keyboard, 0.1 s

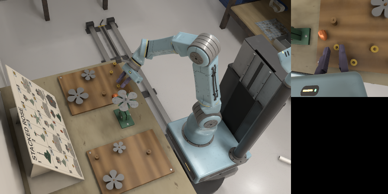R 9 1130 952, -58 68 -44, -60 1 80, 24. Camera 1166, 9 79 61, 99 -11 0

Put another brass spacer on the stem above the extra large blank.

> a2 f2 s2 x3
